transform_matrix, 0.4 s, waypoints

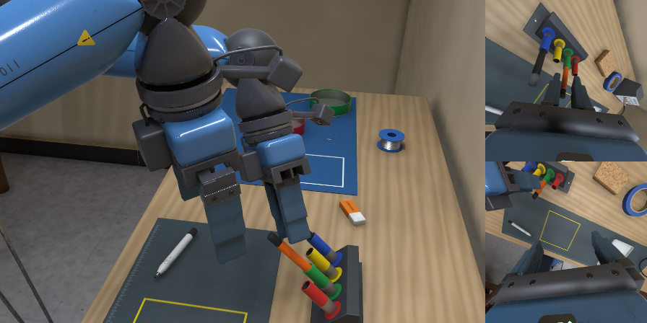R 478 -36 240, 12 8 -99, 56 -83 0, 94. L 551 99 123, 32 -34 -89, 44 -77 45, 24. Camera 581 -415 542, -16 84 -53, 98 18 0
right matrix: 0.822 0.557 0.119 0.478 0.551 -0.831 0.083 -0.036 0.145 -0.003 -0.989 0.240; gripper: 0.094
left matrix: 0.838 0.444 0.317 0.551 0.538 -0.773 -0.337 0.099 0.096 0.453 -0.886 0.123; gripper: 0.024

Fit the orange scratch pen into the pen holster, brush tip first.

right matrix: 0.822 0.557 0.119 0.478 0.551 -0.831 0.083 -0.036 0.145 -0.002 -0.989 0.240
left matrix: 0.837 0.444 0.320 0.529 0.539 -0.772 -0.336 0.121 0.098 0.454 -0.886 0.183; gripper: 0.060
